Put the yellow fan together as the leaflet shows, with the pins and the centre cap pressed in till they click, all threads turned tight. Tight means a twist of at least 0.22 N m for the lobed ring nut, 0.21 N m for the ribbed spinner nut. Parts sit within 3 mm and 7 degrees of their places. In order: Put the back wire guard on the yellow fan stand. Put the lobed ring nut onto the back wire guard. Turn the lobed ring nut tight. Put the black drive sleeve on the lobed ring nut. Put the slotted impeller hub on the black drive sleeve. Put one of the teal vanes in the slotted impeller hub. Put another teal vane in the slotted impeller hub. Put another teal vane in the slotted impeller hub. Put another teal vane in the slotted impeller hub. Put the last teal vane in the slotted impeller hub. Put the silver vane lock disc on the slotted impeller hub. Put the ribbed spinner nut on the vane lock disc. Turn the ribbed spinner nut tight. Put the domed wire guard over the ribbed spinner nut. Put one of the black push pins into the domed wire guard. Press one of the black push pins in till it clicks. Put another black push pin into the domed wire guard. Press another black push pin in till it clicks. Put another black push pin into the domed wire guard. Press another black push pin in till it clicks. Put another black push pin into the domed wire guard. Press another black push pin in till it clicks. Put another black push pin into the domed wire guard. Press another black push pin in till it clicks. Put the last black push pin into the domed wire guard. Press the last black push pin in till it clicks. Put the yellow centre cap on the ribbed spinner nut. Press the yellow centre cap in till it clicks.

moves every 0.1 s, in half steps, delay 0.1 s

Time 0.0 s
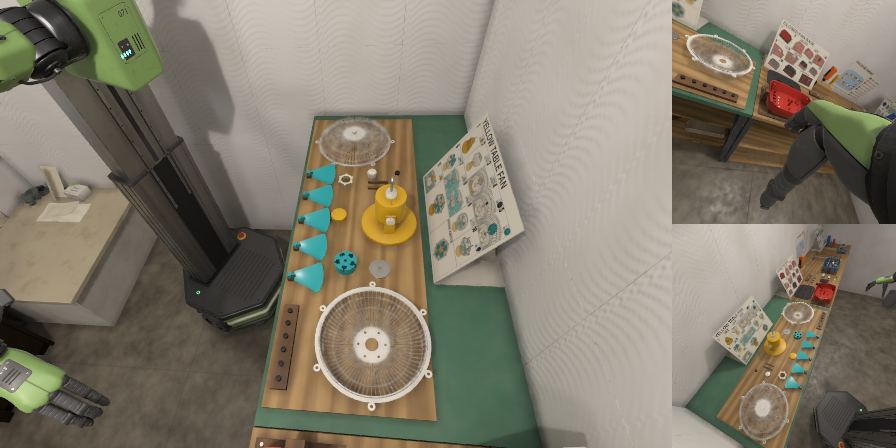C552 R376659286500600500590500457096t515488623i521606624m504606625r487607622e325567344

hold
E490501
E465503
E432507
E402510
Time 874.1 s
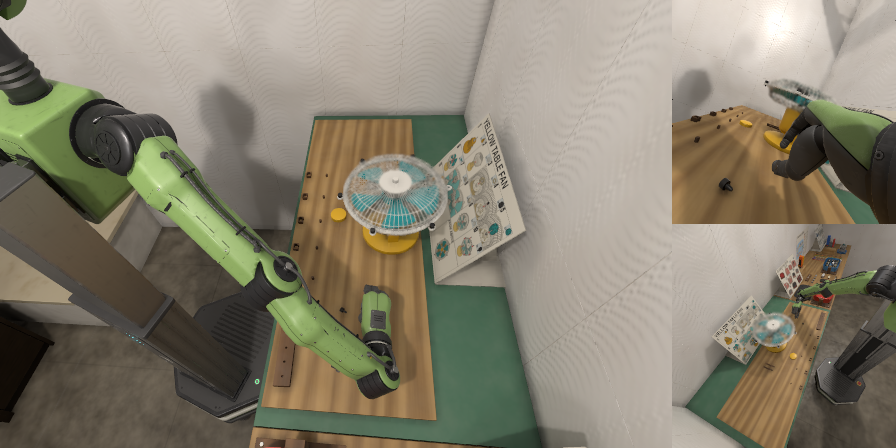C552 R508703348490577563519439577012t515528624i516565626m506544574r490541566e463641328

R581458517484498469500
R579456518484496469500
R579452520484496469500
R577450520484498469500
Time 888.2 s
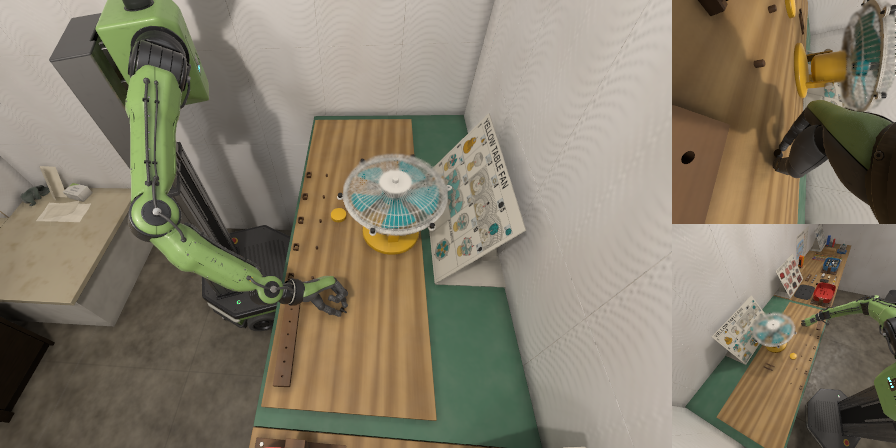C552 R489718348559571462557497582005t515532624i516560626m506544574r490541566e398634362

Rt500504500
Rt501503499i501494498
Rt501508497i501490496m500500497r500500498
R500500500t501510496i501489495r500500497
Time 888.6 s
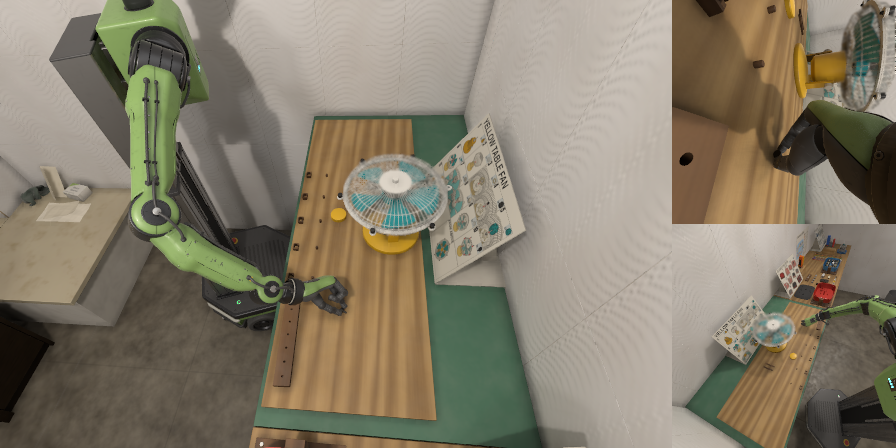C552 R489718348559571462557497582001t515534625i516556627m506544574r490541566e398634362

Rm500500497
Rt501509498i502492498
Rt500503500i500497500m500500501r500500501
Rt500499500i500501500r500500502
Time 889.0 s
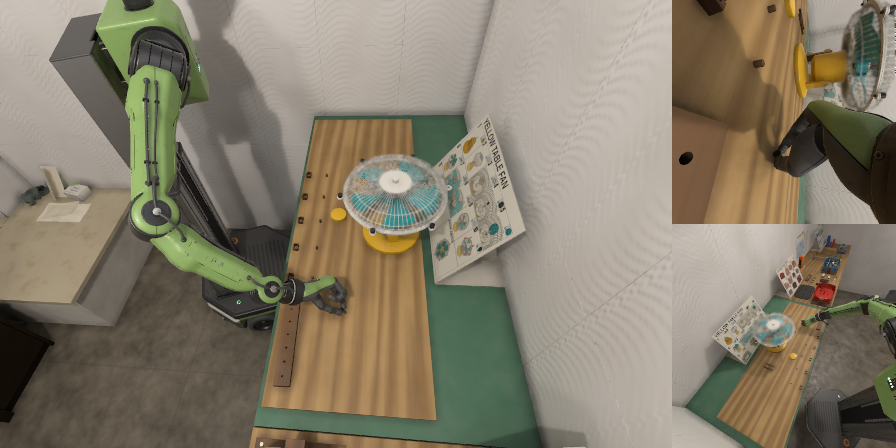C552 R489718348559571462557497582000t515534624i516555626m506544571r490541563e398634362

Rt500497500i499502499
Rt501496500i500503499
Rt500495500i499504500
Ri499507500m500500501
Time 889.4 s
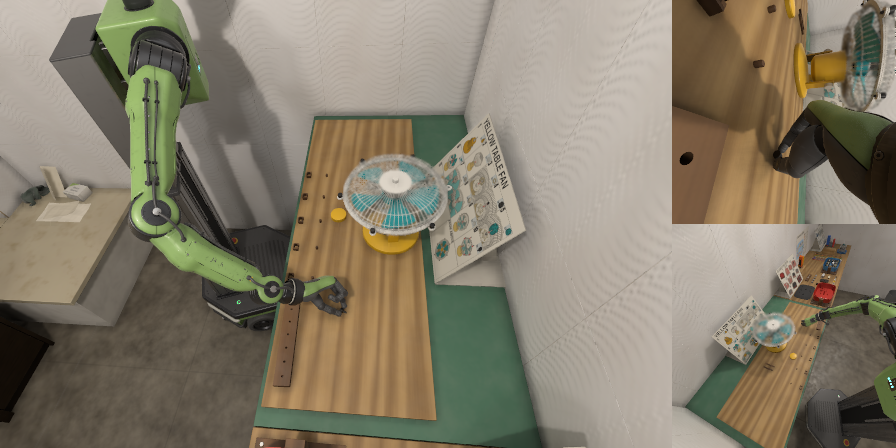C552 R489718348559571462557497582004t515531624i516557625m506544572r490541565e398634362

Rt500499500i499505500r500500501
Rt500502500m500500501
hold
Ri500501500m500500501
R498502501
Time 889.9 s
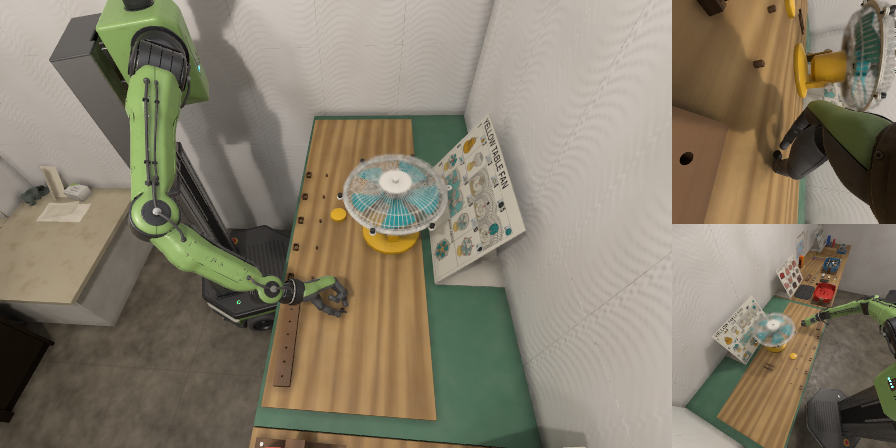C552 R489718348559571462557497582009t515530625i515563625m506544574r490541566e398634362

R497504499499500498500
hold
hold
hold
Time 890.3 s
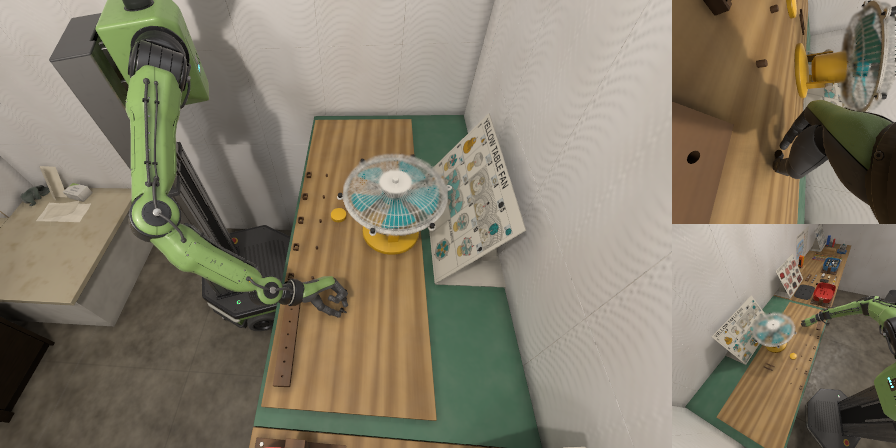C552 R489719348560571462557497582008t515530624i515563625m506544575r490541566e398635362

hold
hold
R497500499
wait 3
R500502500499502498500t500505500i500495500
hold
R499502503t501505500i501495500
R501502502t502505500i501494500
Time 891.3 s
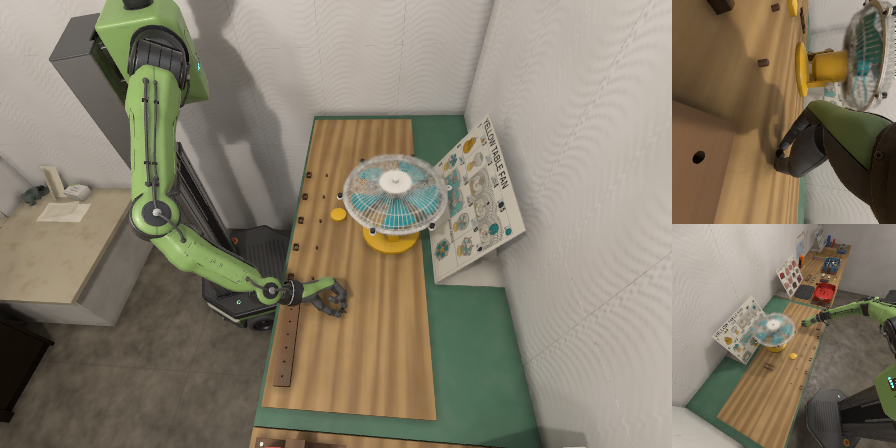C552 R489719347560570461557497582004t514533625i515560626m506544574r490541566e397635363

Rt501502500i500498500
Rt502506498i501495498m500499499r500500499
Rt502510496i502491496m500500497r500500497
Rt502511496i502490496
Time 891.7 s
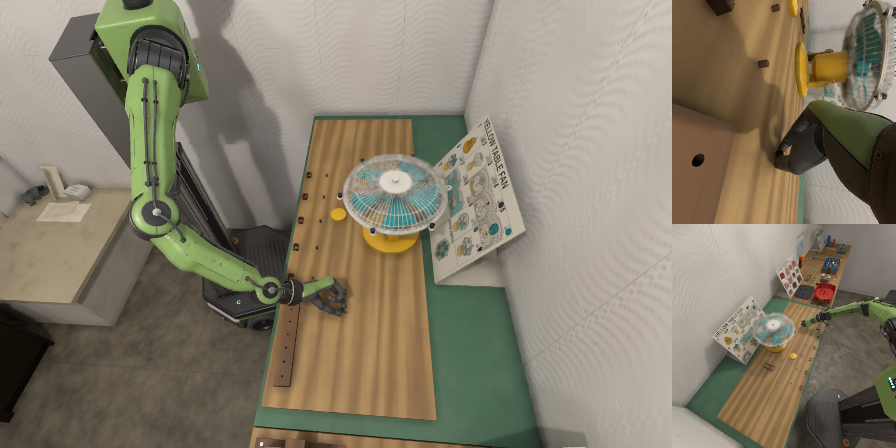C552 R489719348560570461557497582002t514534625i516559626m506544574r490541566e397636363

Ri502489497m500500497r500500497
Rm500500497r500500497
R499500498m500500497
R499492498502498504500i502489496m500500497r500500497
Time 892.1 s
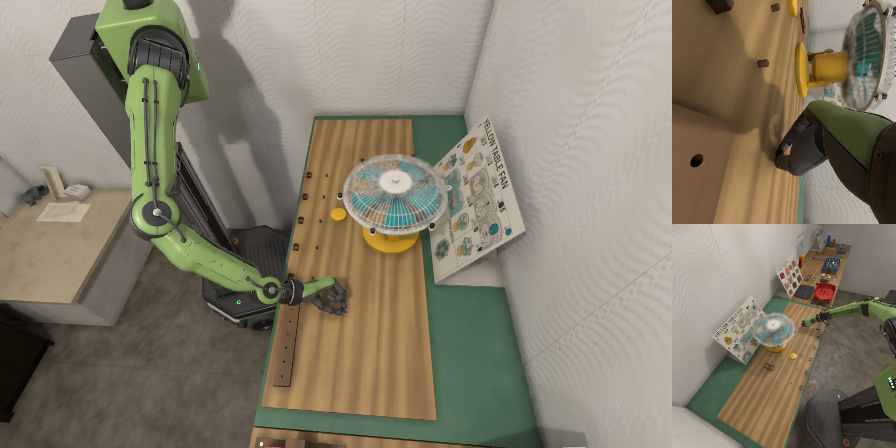C552 R489719348560570461557496582000t514536624i516558626m506544571r490541563e397636363

R499482498504498507500
R499470498504494511500t501508498i501491497m500500497r500501497
R496462497504490516500t501506499i501495498m500500497
R497466499503490514500t501505499
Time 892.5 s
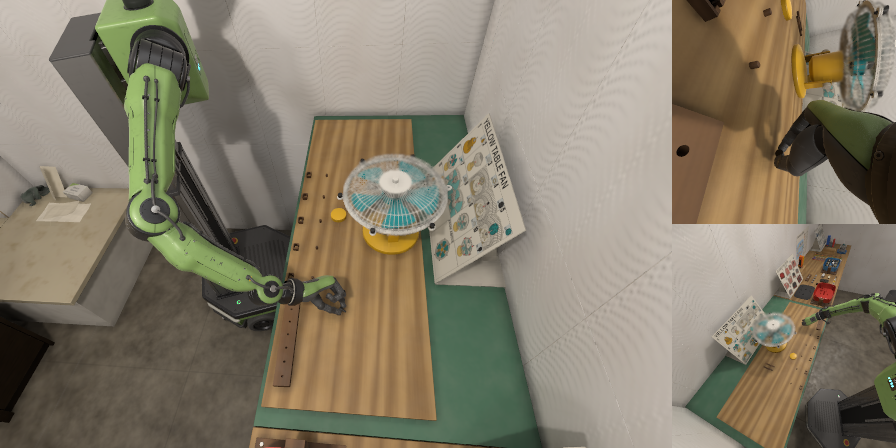C552 R489717347558573463557497582000t514535624i516558626m506544568r490541559e399630360

R498478501501494511500i501496499m500500499r500500501
R500490500499496507500m500500501
Ri500495499r500500502
R500498500
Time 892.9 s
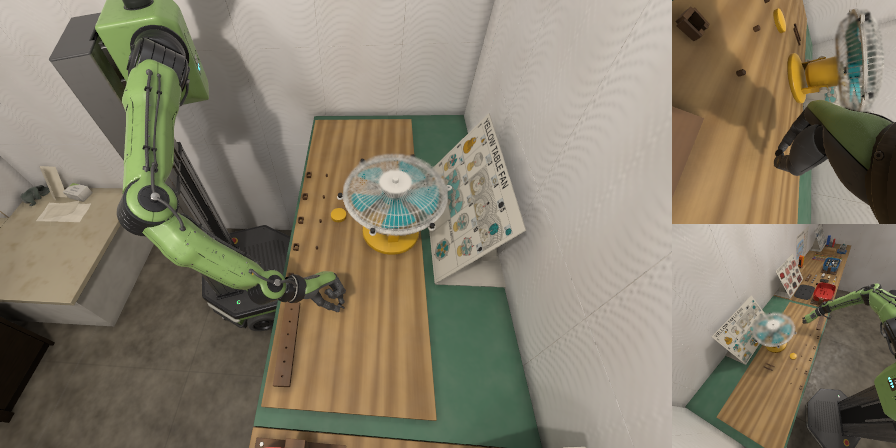C552 R488711347553578467551501586001t514535624i516558626m506544566r490542558e403621357

hold
hold
hold
R496500500505504502500
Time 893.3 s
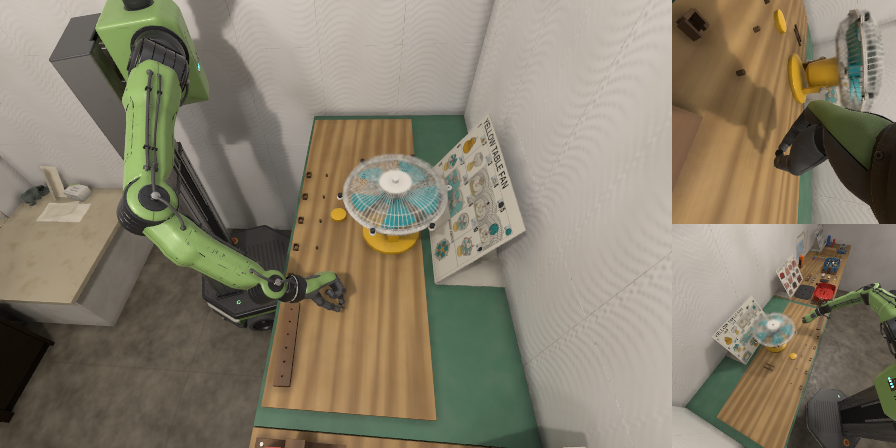C552 R488711347553579468551501586001t514535624i516558626m506544567r490542560e403621357

R492498498511506503500
R486496496517508507500
R483494493524510510500
R480492493527512512500
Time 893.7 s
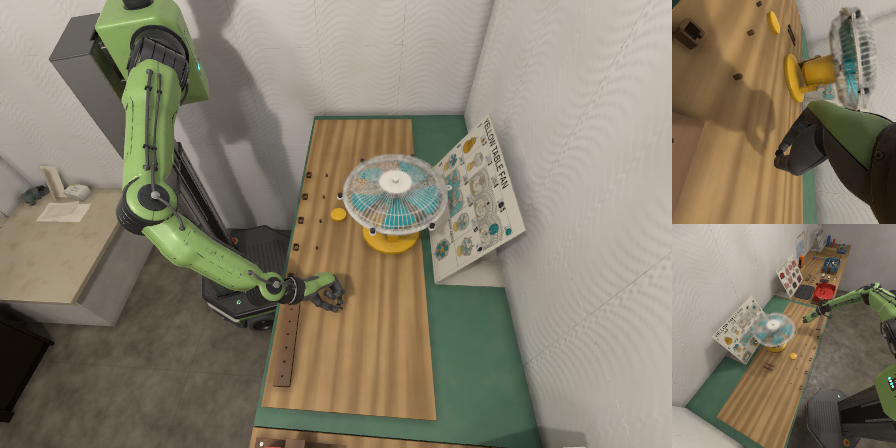C552 R486710347549582472554496584001t514535624i516558626m506544567r490542560e403620357

R481492490528514514500
R481492490527516512500
R479492491527516512500
R480494493527518512500
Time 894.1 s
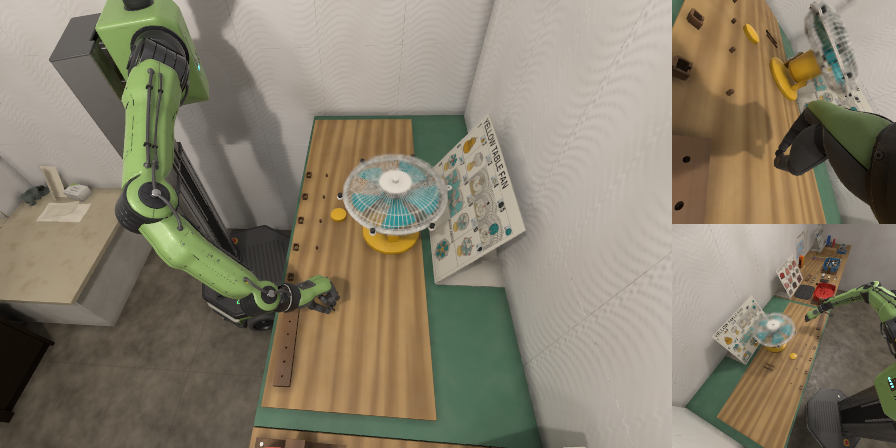C552 R483709345540590483562487577001t514535624i516558626m506544567r490542560e404619357

R480494493526518513500
R482494492526518513500
R481494490525520512500
R481496490526520511500
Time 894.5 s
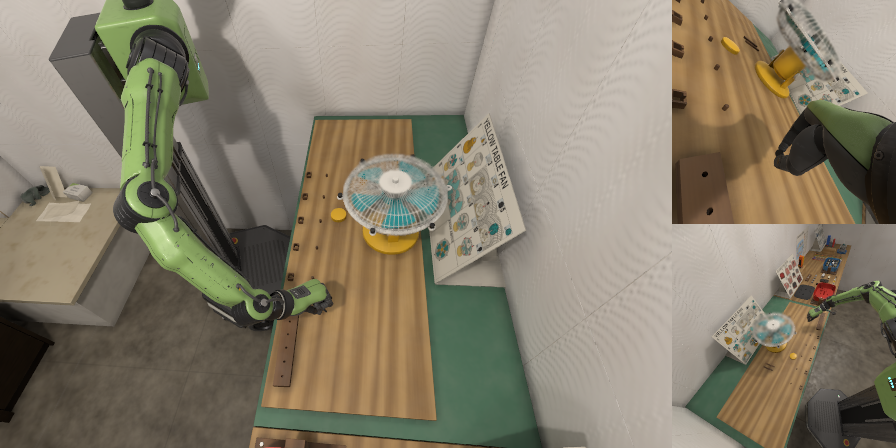C552 R478708344530595497573479565001t514535624i516558626m506544567r490542560e404618357

R480496493526520511500
R482494492525520512500
R482494492525520512500
R479496491525520512500
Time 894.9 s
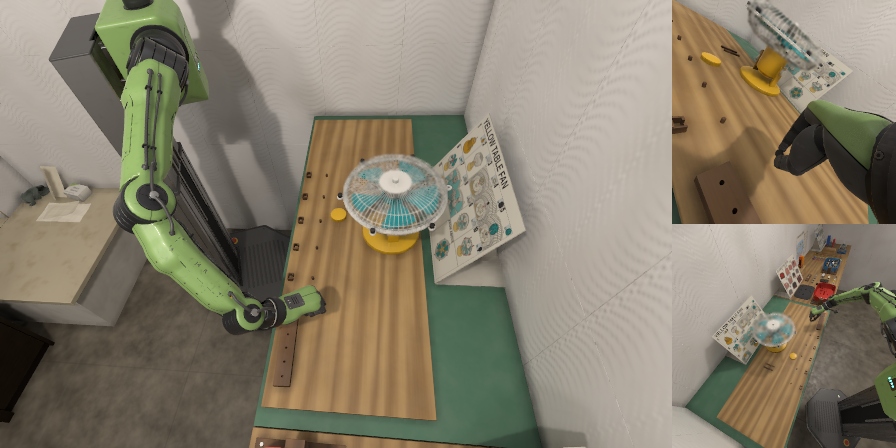C552 R473707342521597513585475546001t514535624i516558626m506544567r490542560e403620357

R479496491525520512500
R480496493525520512500
R482496492525522512500
R481496490525522512500t500505499m500500501
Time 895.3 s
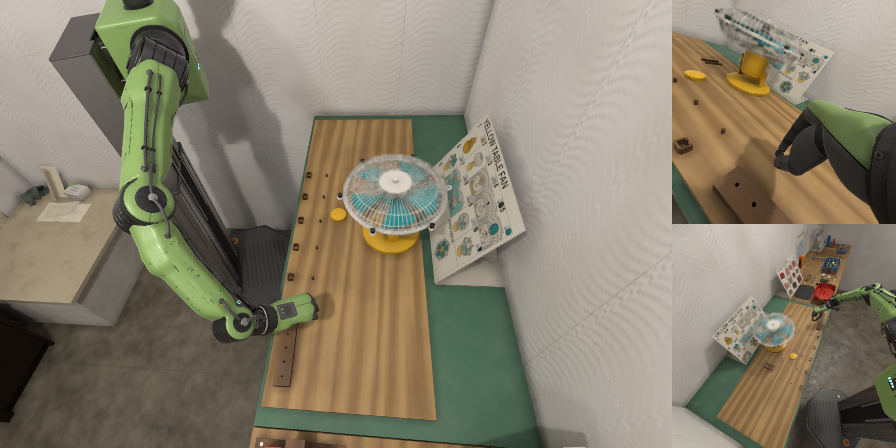C552 R468706341516595528593476528001t514535624i516558626m506544567r490542560e401621357

R479496491525520512500
R479498491525520512500
R480498493525520512500
R480496493525522512500
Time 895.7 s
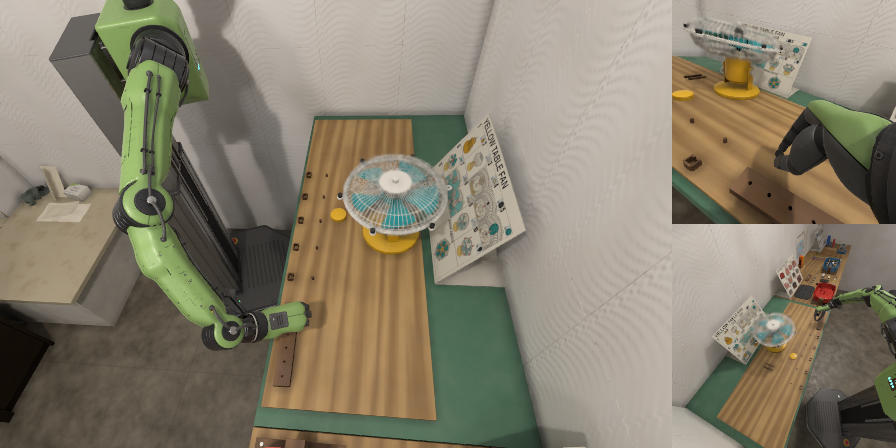C552 R464705339513589543598481509001t514535625i516558626m506544567r490542560e400623358

R480496493524522510500
R478498494524522510500
R478498494523522513500
R480500493522522511500
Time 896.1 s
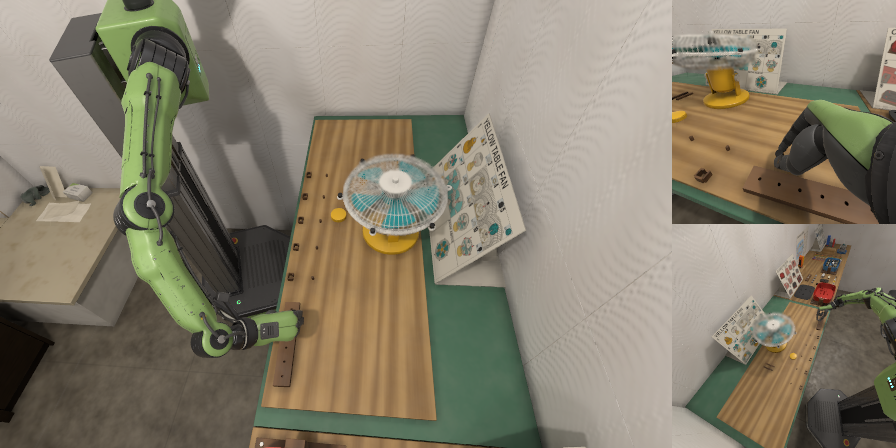C552 R460704338514583555599488493001t514535625i516558626m506544567r490542560e398626358

R480504493521522509500
R482512496517522507500
R487520498512520505500
R493524499506516503500
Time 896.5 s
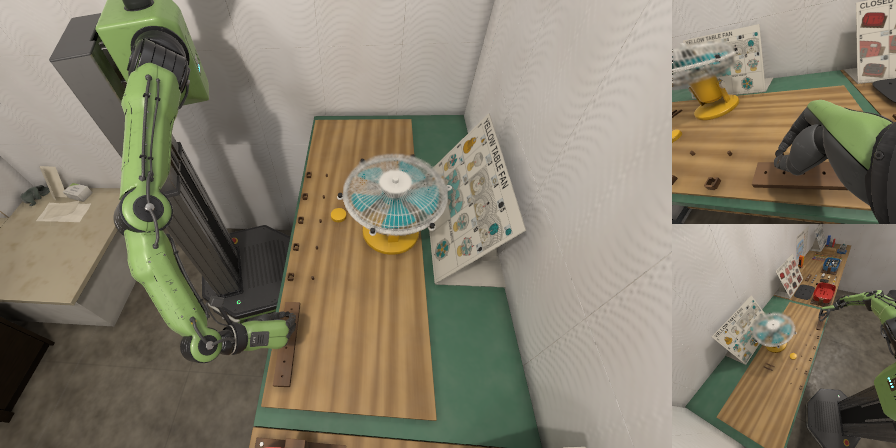C552 R456705337519573566597499474001t514535625i516558626m506544567r490542560e396628360

R498522501501512502500
R500514500
hold
R500500500500500500500
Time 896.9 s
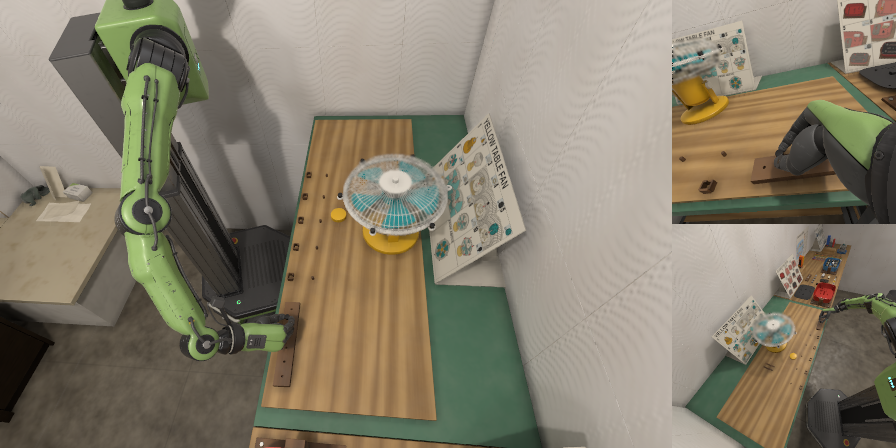C552 R455709337523572566594501465001t514535625i516558626m506544567r490542560e394631361

hold
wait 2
R500502500503504501500
R500506500504506500500
R500508500504508500500
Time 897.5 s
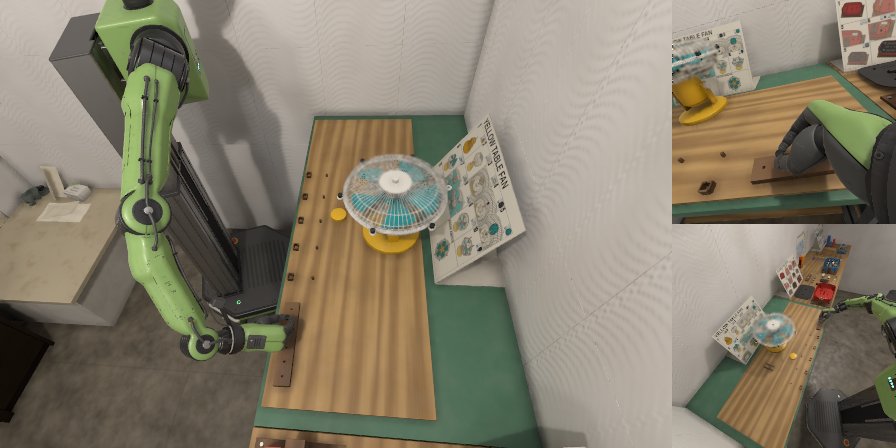C552 R455710337524571566593502464001t514535625i516558626m506544567r490542560e394631361

R500510500504508500500
R498510501504506500500
R498508501502504499500
R500504500
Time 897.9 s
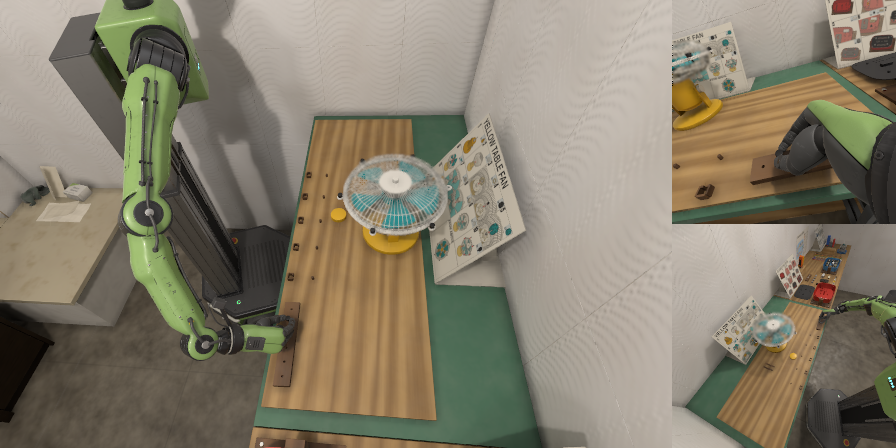C552 R455712337528569567591503459001t514535625i516558626m506544567r490542560e393634362

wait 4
R501500502
hold
hold
hold
R498502501
R498504501
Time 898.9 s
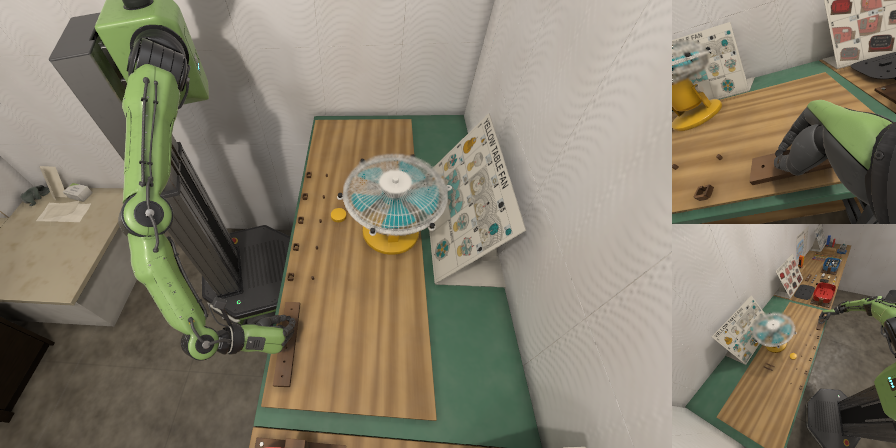C552 R455712337529569567591502458001t514535625i516558626m506544567r490542560e393634362

R499506503500502500500
R501506502
hold
hold
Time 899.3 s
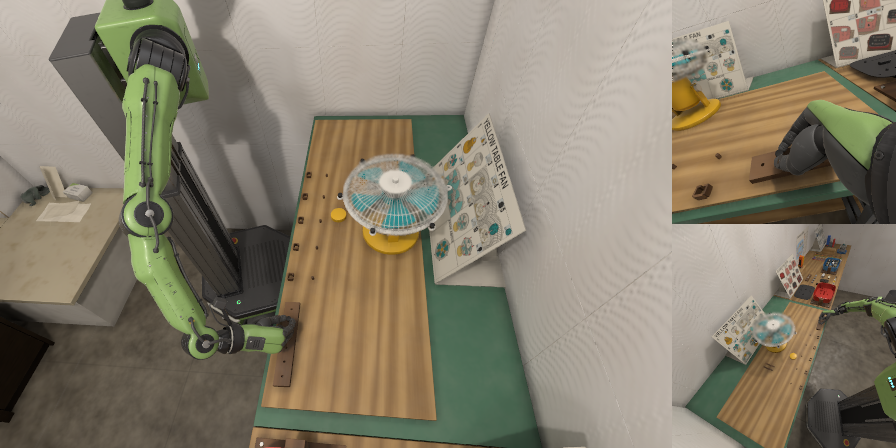C552 R455713337529569566591502458001t514535625i516558626m506544567r490542560e393635363

hold
R500502500500502500500
R498504501
R498506501500502500500
R498506501500502500500
R500506500500502500500
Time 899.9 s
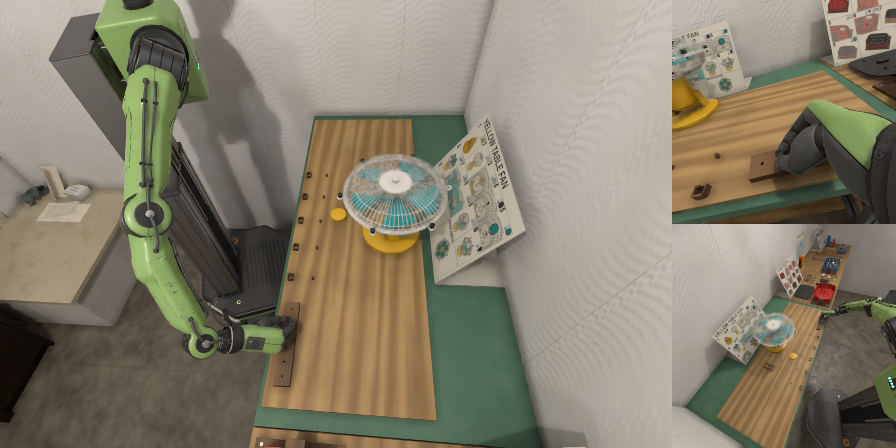C552 R455714337530569566590502457001t514535625i516558626m506544567r490542560e393636363

R500504500500502500500
hold
hold
Rt500504499i501496499
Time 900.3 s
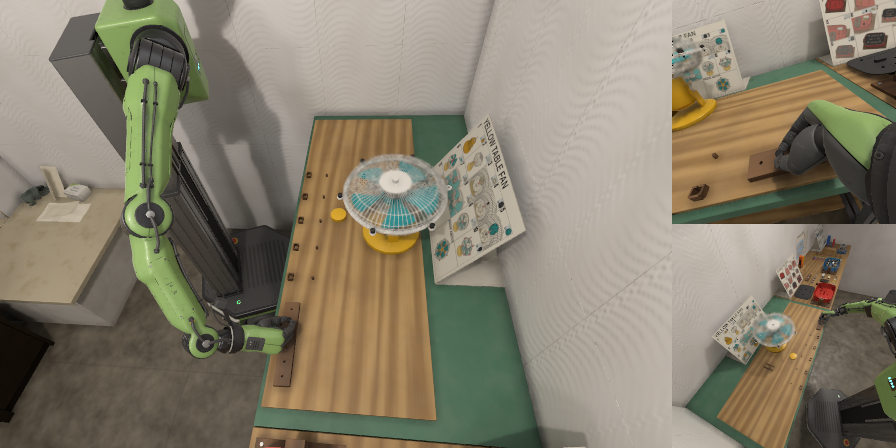C552 R455715337531569565589502455001t514535625i516558626m506544567r490542560e392636363

Rt500501500i500499500
Rt500499500i500501500
Rt500498500i500502500
Rt500496500i500503500
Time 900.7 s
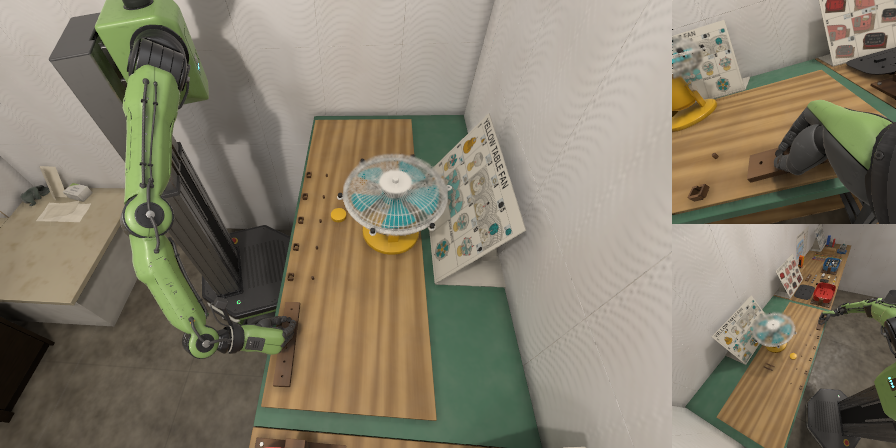C552 R455715337531569565589502455002t514535625i516559626m506544567r490542560e392636363

Rt500495500i499504500
Rt500494500i499505500m500500502r500499503
Ri499503499m500499504r500499504
Rt501498499m500499505r500499505
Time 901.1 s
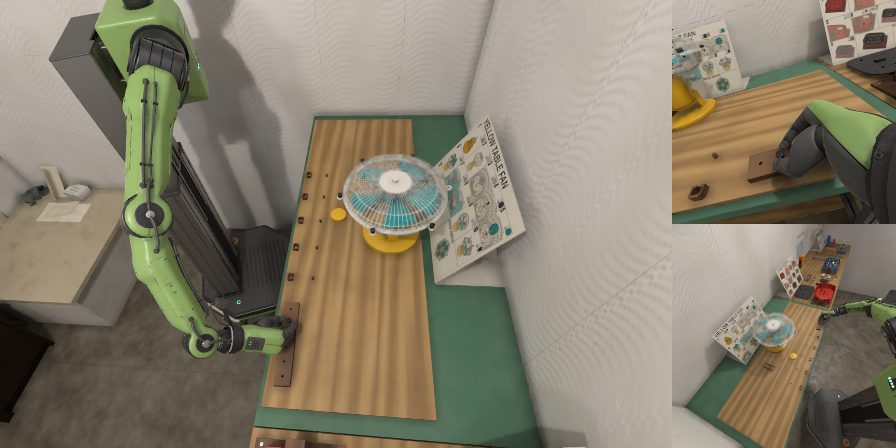C552 R455715337531569565589502455009t514530625i515563626m506544568r490541560e392636363

Rt501500500
R500498500m500500502r500500502
R502492499500496500500t500501500m500500502r500500501
R502484499500494500500r500500501
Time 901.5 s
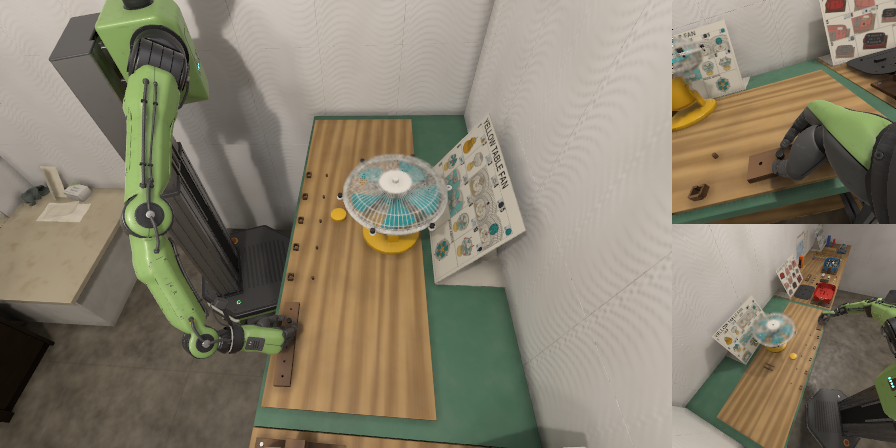C552 R455715337531569565589502455011t515528624i515565625m506543573r490540565e392636363

R503480501497490499500
R503480501493486499500
R504486503487482498500
R502492504483480498500
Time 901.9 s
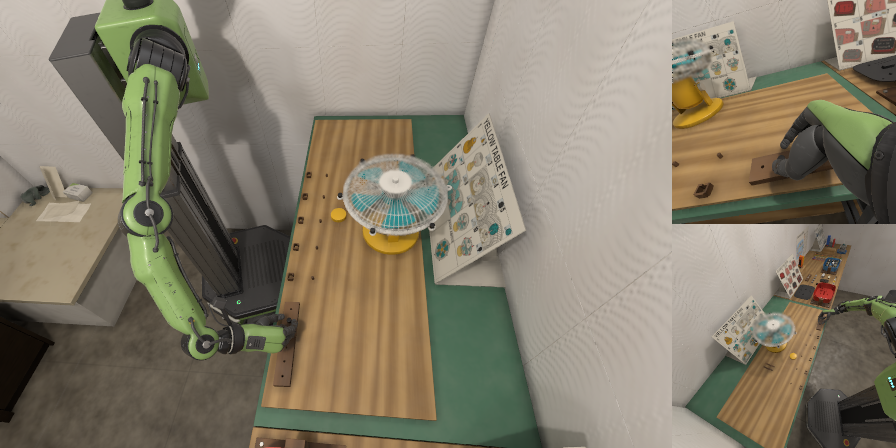C552 R455711337527571566592501462010t515529624i515565625m507543574r490540566e393633362

R502494504478478498500
R504494503476476497500
R504496503476474497500
R502496504477474496500
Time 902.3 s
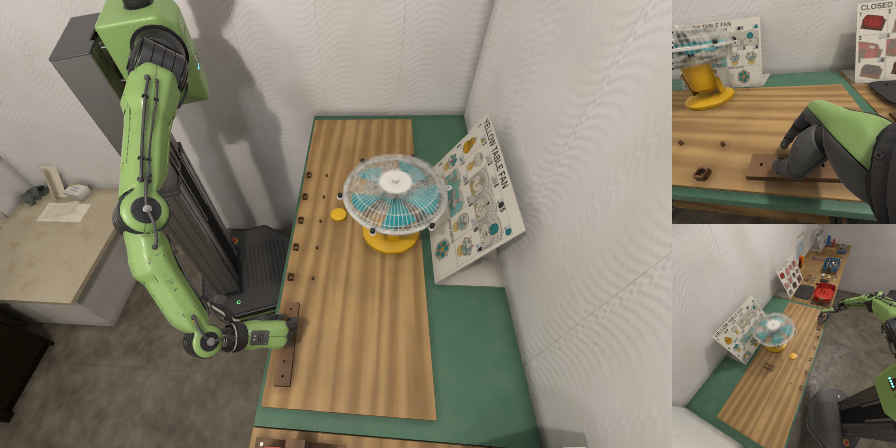C552 R455710337518580558597494477010t515529624i515565625m507543574r490540566e394629360

R502494504477474496500
R500496504477474496500
R503496505480474497500
R502496504480474497500
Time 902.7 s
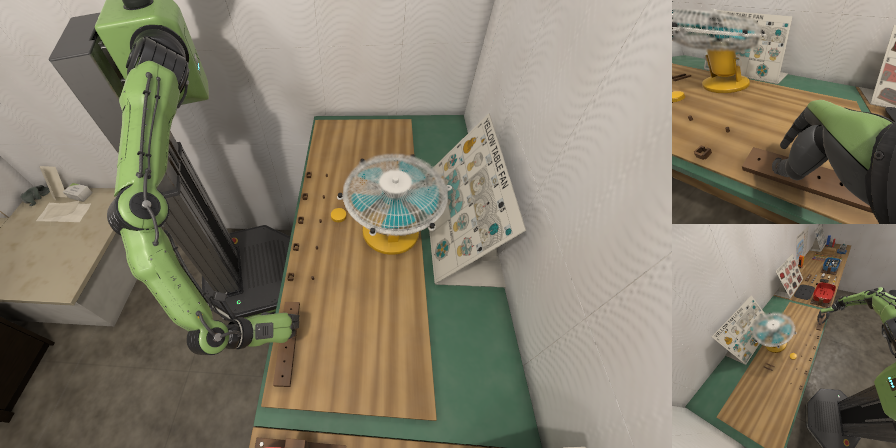C552 R456710338511587547599490495010t515529624i515565625m507543574r490540566e396625358

R502494504480472497500
R500496504480472497500
R503496505480472497500
R500498504480472497500
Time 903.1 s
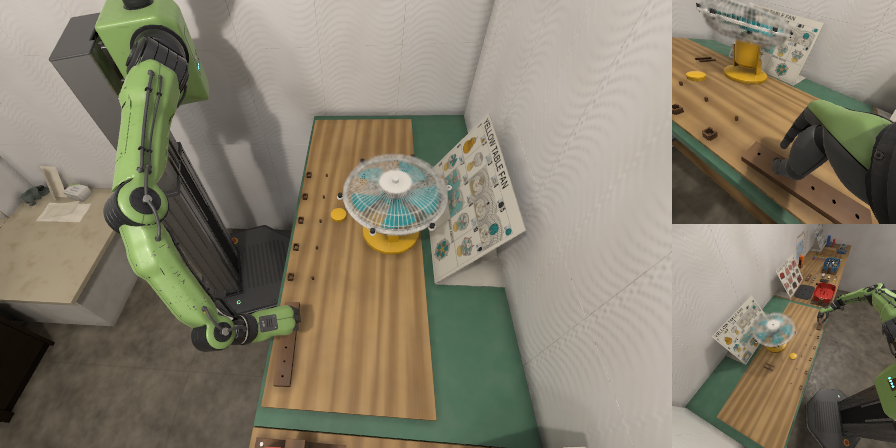C552 R456709338505594534597488519010t515529624i515565625m507543574r490540566e398620357

R500496504480470497500
R500496504481470499500
R503496505483470498500
R500498504483470498500
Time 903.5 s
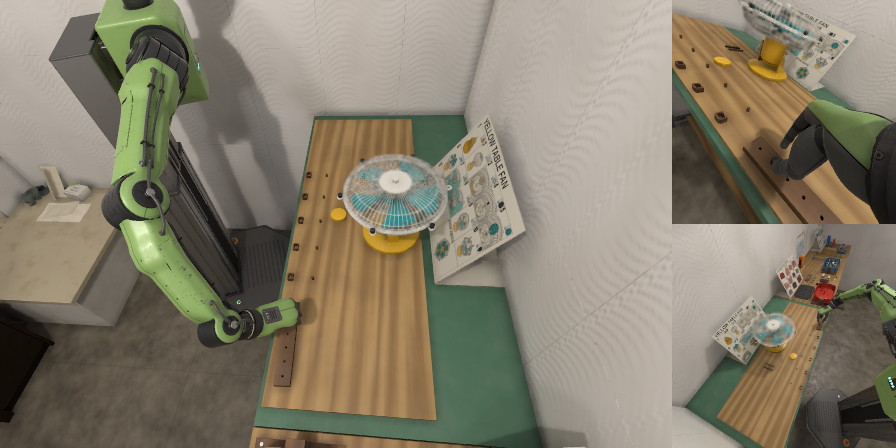C552 R456709338501598521592490538010t515529624i515565625m507543574r490540566e401615356

R500498504483470498500
R502498504486472499500
R499498503487474498500
R499498503490478499500
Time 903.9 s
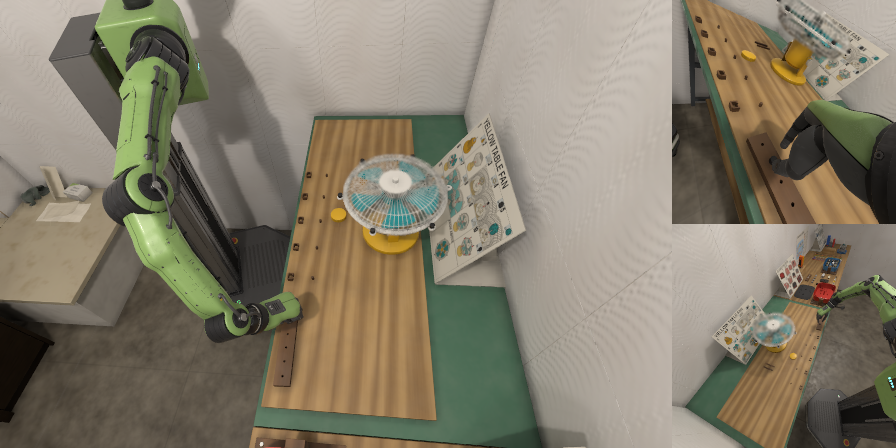C552 R456709339500600509581495558010t515529624i515565625m507543574r490540566e405611355

R499496503490482499500
R501496502493486499500
R499498503496492500500
hold
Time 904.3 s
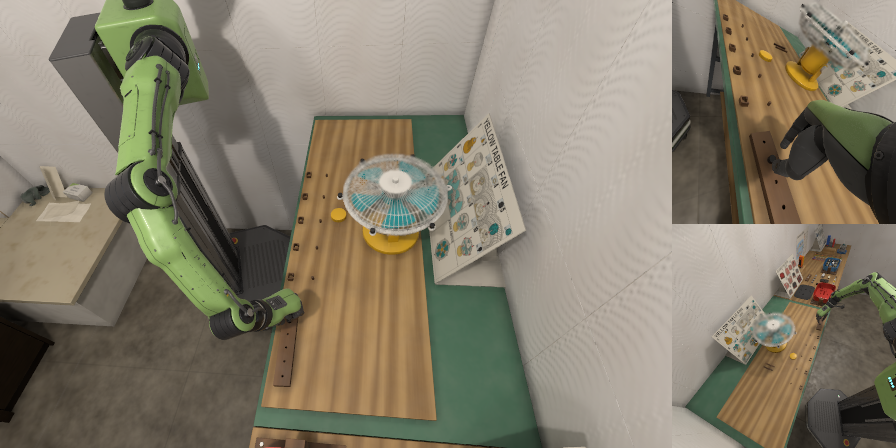C552 R456708339500600501570499571010t515529624i515565625m507543574r490540566e408609355

hold
hold
Rt500499501i500502501
Rt500490502i500512502m499501511
Rt500476502i503526502m498511532
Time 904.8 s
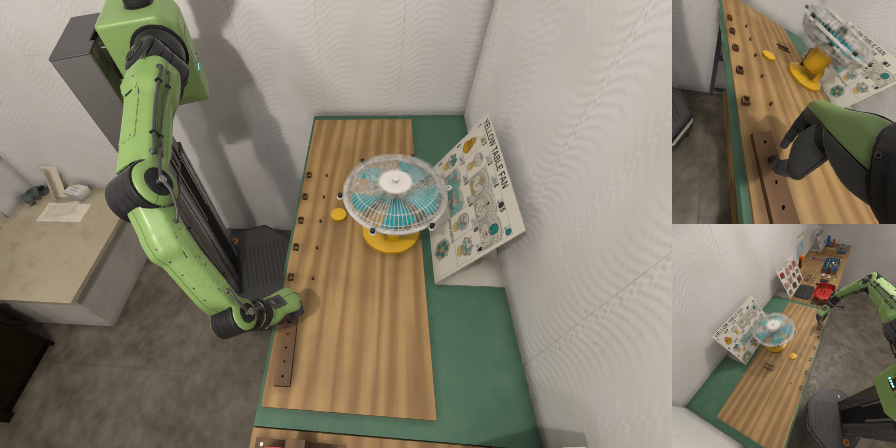C552 R456708339500600500569500572012t515528625i515566626m507543575r490540566e408608355

Rt500466499i507534499m498539547
Rt500468497i506526498m498559539
Ri506516497m502547519
Ri503507498m502530503
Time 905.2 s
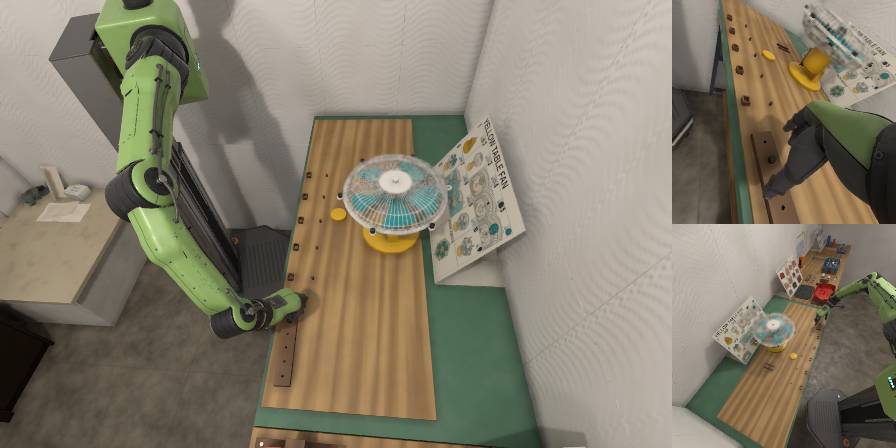C552 R456708339500600500569500572087t515493625i521601626m504587625r490540566e408608355

hold
hold
Rt500506501i500497501m500497500
Rt500515501i500489501m500488500
Rt500516501i500489501m500488500
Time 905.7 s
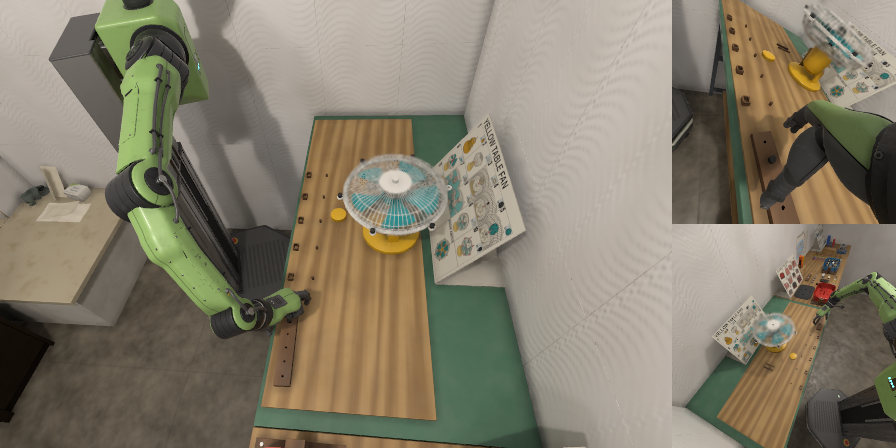C552 R456708339500600500569500572096t515488623i523606624m506606625r490540566e408608355

Rt500513500i500489500m500488500
Rt500512500i500490500m500488500
Rt500514500i500489500m500488500
Rt500515500i500489500m500488500
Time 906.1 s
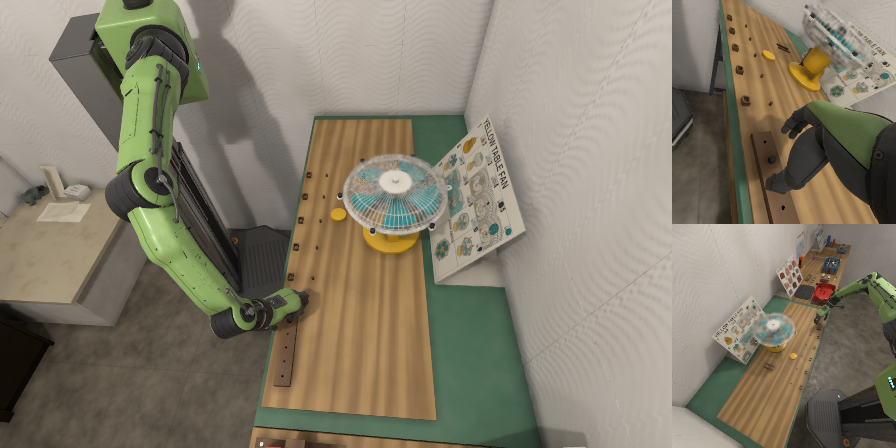C552 R456708339500600500569500572072t515505624i523592626m506591625r490540566e408608355

Rt500512500i500489500m500488500
Rt500509500i500489500m500488500
Rt500503500i500488500m500489500
Rt500502500i500494500m500495500
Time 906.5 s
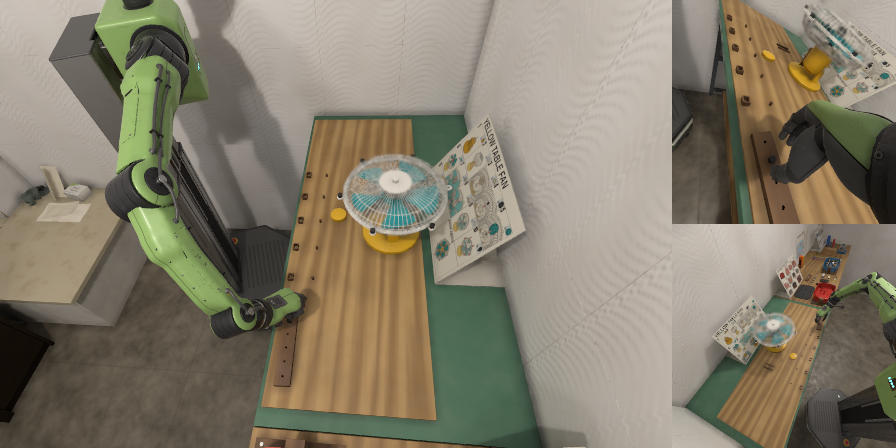C552 R456708339500600500569500572041t515521624i523578626m506576625r490540566e408608355

Rt500502500i500494500m500497500
Rt501508499i500496499m500496499r500500499
Rt500501500i500498500m500499500r500499500
Rt500501500r500500501
